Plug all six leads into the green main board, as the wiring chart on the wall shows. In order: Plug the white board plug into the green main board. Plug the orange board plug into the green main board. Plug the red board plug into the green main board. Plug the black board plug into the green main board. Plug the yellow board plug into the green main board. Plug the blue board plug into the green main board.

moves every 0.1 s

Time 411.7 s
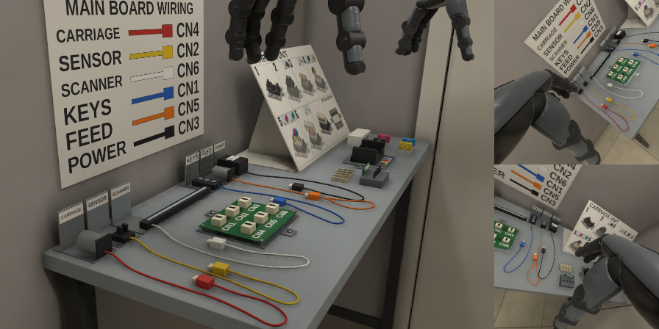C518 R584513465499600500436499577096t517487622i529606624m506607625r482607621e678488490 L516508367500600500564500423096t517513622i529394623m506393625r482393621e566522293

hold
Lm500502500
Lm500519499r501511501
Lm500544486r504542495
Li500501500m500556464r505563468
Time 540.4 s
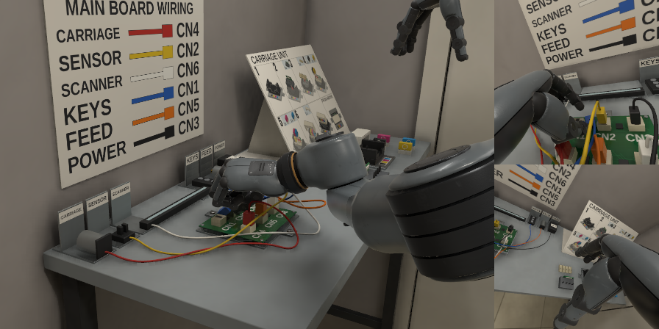C518 R582513467499600500436499577096t517487622i529606623m506607625r482607621e676488492 L497580446466584543592538500008t516471624i525436625m506456575r487460566e544535336

L499507504
L500508505
L500507506e499502506
L499505505
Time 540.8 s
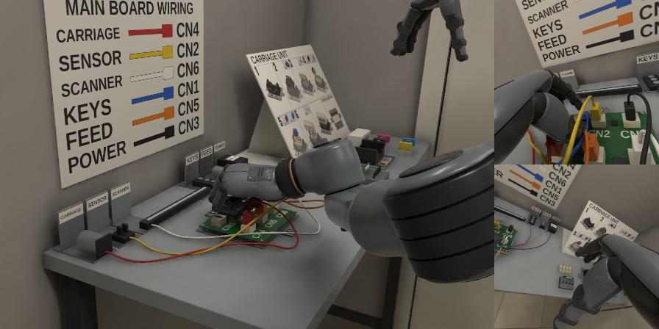C518 R582513467499600500436499577096t517487622i529606623m506607625r482607621e676488492 L497583448466584543593538500008t516471624i525436625m506456575r487460566e544537338

L499503503
hold
hold
L500501501t500497500i500503500
L500500502t500494500i499505500
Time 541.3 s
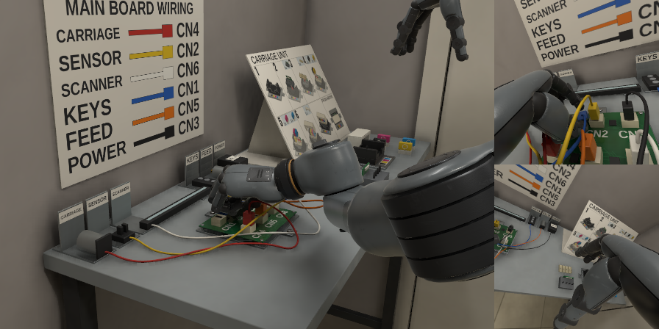C518 R582513467499600500436499577096t517487622i529606623m506607625r482607621e676488492 L497583449466584543593538500007t517470624i525437625m506456575r487460566e544537339

hold
Lt500495500i499505500
L500500500t501495498i500506498m500500499
Lt502483494i498517493m500500497r500500498
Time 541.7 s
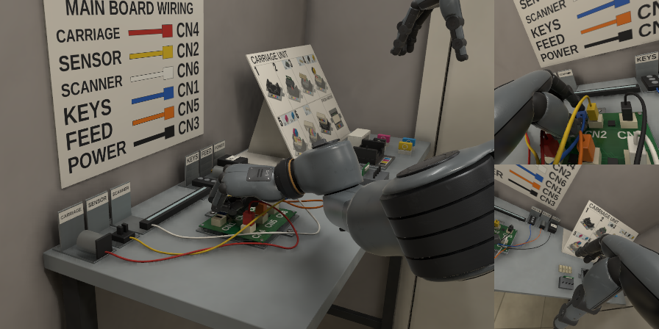C518 R582513467499600500436499577096t517487622i529606623m506607625r482607621e676488492 L497583449466584543592538500001t516466624i525440626m506456575r487460566e544537339

Lt504473488i498527486r500500497
Lt505471487i498528485m500500497
Li498529485m500500497r500500497
Lm500500497r500500497
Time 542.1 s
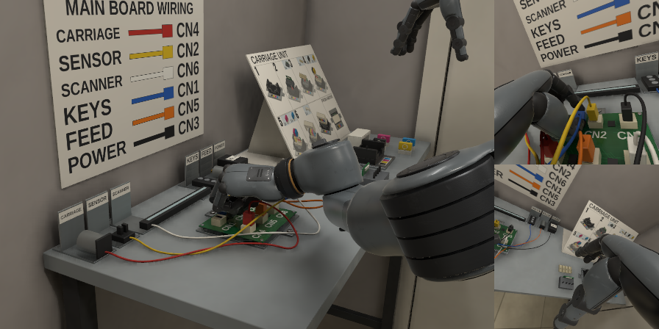C518 R582513467499600500436499577096t517487622i529606624m506607625r482607621e676488492 L497583449466584543592538500000t513462622i524442624m506456571r487459563e544537339

Lm500500497
Lm500500497r500500497
L500499499
L500497499t510474489i498529484m500500497r500499497
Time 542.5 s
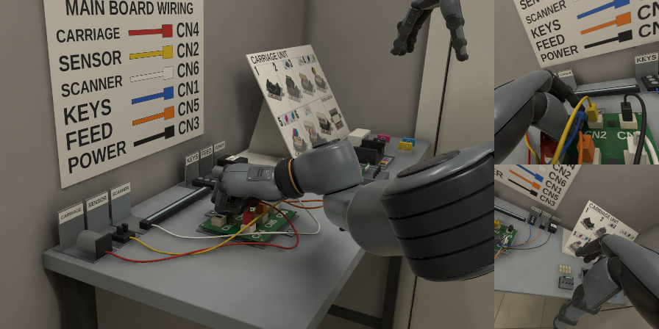C518 R582513467499600500436499577096t517487622i529606623m506607625r482607621e676488492 L497583449466584543592538500000t512462622i524442625m506456567r487459559e544537339

L500493499
L500490498m500500497r500499498
L500488496
L499488495
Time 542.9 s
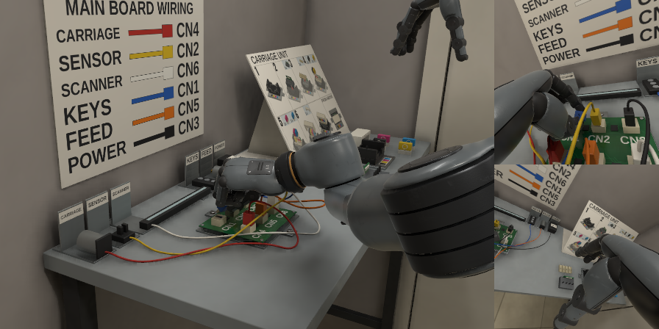C518 R582513467499600500436499577096t517487622i529606623m506607625r482607621e676488492 L497580448466584543593538499000t513462622i524442625m506456565r487458557e544535338

L498489495
L498492496
L498496498
Lt511474488m500499499r500499499
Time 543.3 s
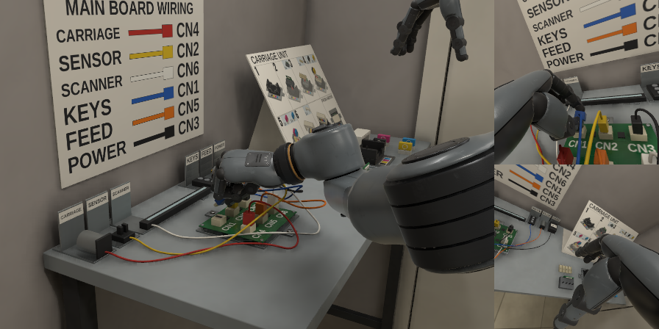C518 R582513467499600500436499577096t517487622i529606623m506607625r482607621e676488492 L496576446466584543593538499000t513462622i524442625m506456564r487458557e544533336

hold
hold
hold
hold
L501500499
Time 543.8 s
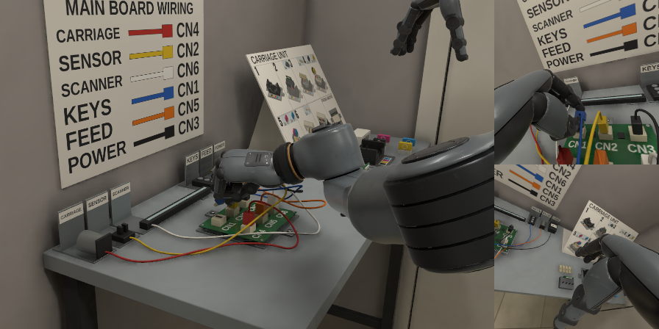C518 R582513467499600500436499577096t517487622i529606623m506607625r482607621e676488492 L496576446466584543592538499000t514462622i524442625m506455563r486457556e544533336

L502500497 B502500500
L504499495t512474488 B505500500
L505500494 B508500500
L506501493 B511500500
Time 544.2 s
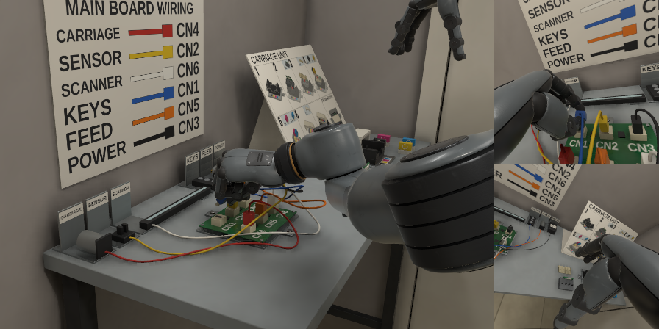C518 R581513468499600501436499577096t517487622i529606623m506607625r482607621e675488494 L496576446466584543592538500000t516463622i525442625m506455563r486457556e543533336

L508501491 B513500500
L509500490e501493491 B514500500
L510500489 B514500500
L510500489 B515500500
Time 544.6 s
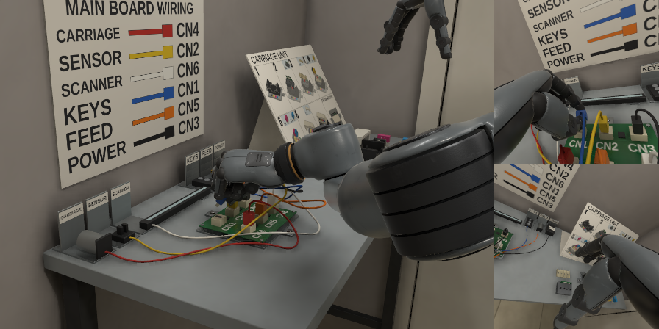C518 R577513473499600500436499577096t517487622i529606623m506607625r482607621e671488498 L496576446466584543592538500000t517463623i525442625m506455563r486457556e539531336

L510500488 B515500500
L509500489 B515500500
L509500491 B513500500
L508500491 B512500500
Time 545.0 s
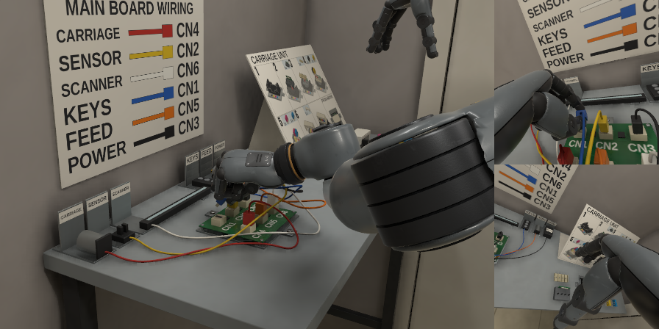C518 R573514478499600500436499577096t517487622i529606623m506607625r482607621e667488503 L496576446466584543592538500000t517463623i525442625m506455563r486457556e537529336

L507500492t507473488 B510500500
L505500494 B507500500
L503499497 B504500500
hold
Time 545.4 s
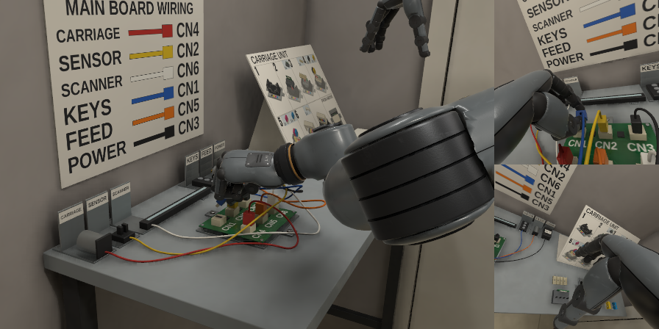C518 R571514480499600500436499577096t517487622i529606623m506607625r482607621e665488506 L496576446466584543592538500000t517463623i525442625m506455563r486457556e535528337

hold
hold
L500499499498504499500
L499498499496509497500
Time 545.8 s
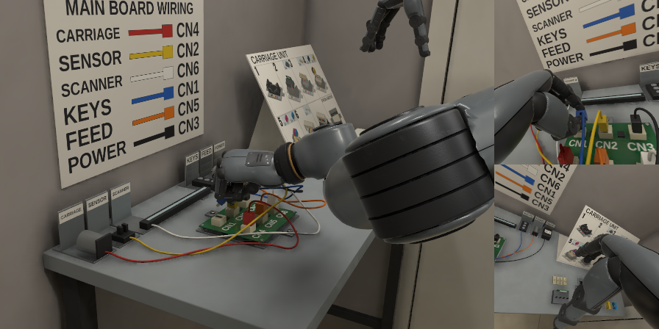C518 R571513480499600500436499577096t517487622i529606623m506607625r482607621e665488506 L496576446467584542593538497000t517463623i525442625m506455563r486457556e535527336

L497496499494516495500
L496496498491522493500
L495496498489526492500
L495496499489528492500
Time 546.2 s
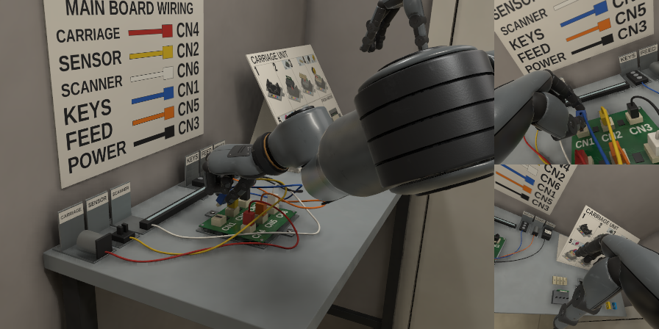C518 R571513480499600500436499577096t517487622i529606623m506607625r482607621e665488506 L495575445487592538590527466000t517463623i525442625m506455563r486457556e535514331

L495496499489528492500
L494496499489526492500
L494496500490524492500
L494498500492522493500
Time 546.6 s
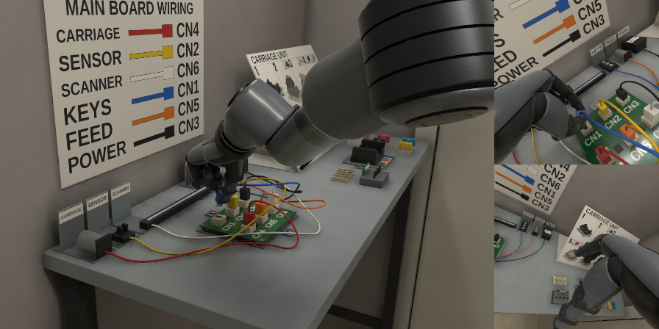C518 R571513480499600501436499577096t517487622i529606624m506607625r482607621e665488506 L494574445510597524572510431000t517463623i525442625m506455563r486457556e534503334

L495499500491522494500
L496501501490524493500
L498501502489526492500
L499502503489527492500
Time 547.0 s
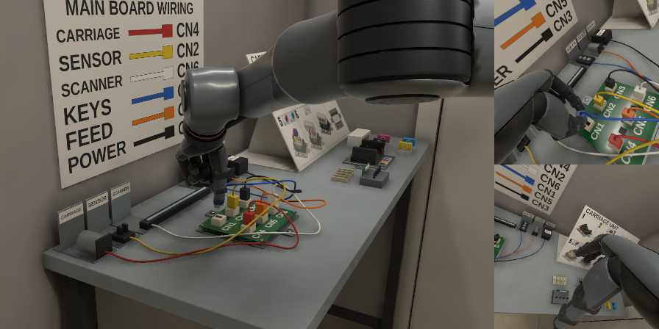C518 R571513480499600501436499577096t517487622i529606624m506607625r482607621e665488506 L492575445524597504543493410000t517463623i525442625m506455563r486457556e530503343

L499503503489527492500i498530483
L499503503490525493500e491513539
L500503503491521494500
L500503502494515496500
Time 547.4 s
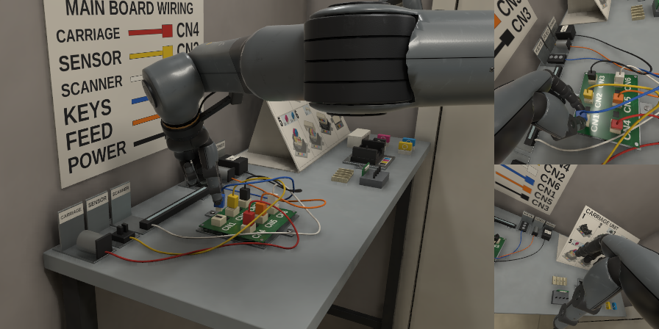C518 R571513480499600501436499577096t517487622i529606623m506607625r482607621e665488506 L492576445531593480507477403000t517463623i525442625m506455563r486457556e526509358

L501503501497508498500
L500501500498503499500
L500501499499501500500
hold
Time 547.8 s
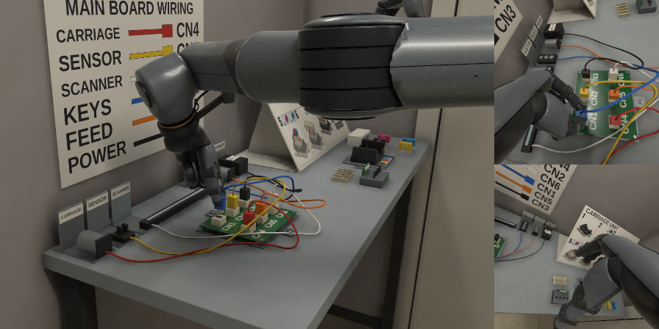C518 R571513480499600500436499577096t517487622i529606623m506607625r482607621e665488506 L493577445532591475499473404000t517463623i525442625m506455563r486457556e526510363

hold
hold
hold
L500500500501503500500
L499501500502506499500
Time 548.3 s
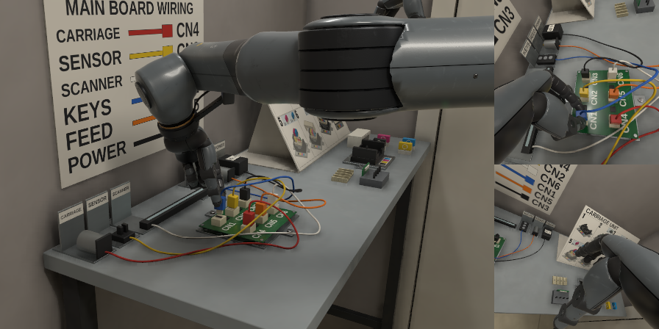C518 R571513480499600500436499577096t517487622i529606623m506607625r482607621e665488506 L492577445531592475496474403000t517463623i525442625m506455563r486457556e526511363

L499502501503508499500
L499502501503508499500
L500502501503507499500
L500502501502506499500
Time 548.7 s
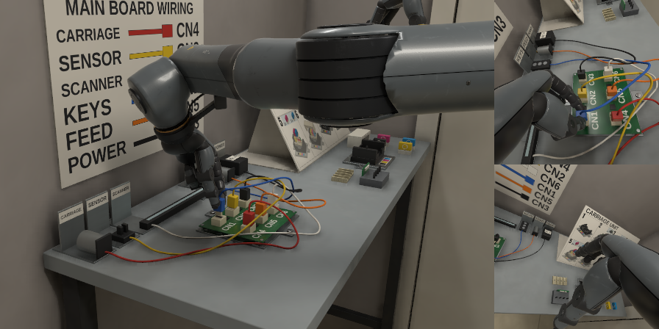C518 R571513480499600500436499577096t517487622i529606623m506607625r482607621e665488506 L492578446530592475485479403000t517463623i525442625m506455563r486457556e526513366

L500502500
hold
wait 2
Lt507474489
L500501500
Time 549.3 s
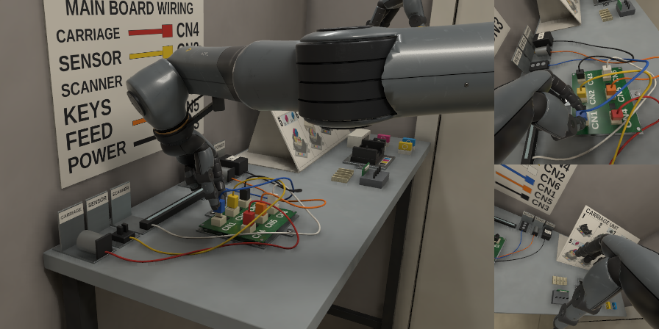C518 R571513480499600500436499577096t517487622i529606623m506607625r482607621e665488506 L492578446530592475484479404000t517463623i524442625m506455563r486457556e526513367

L499502500
L500502500
L500503500
L500504500
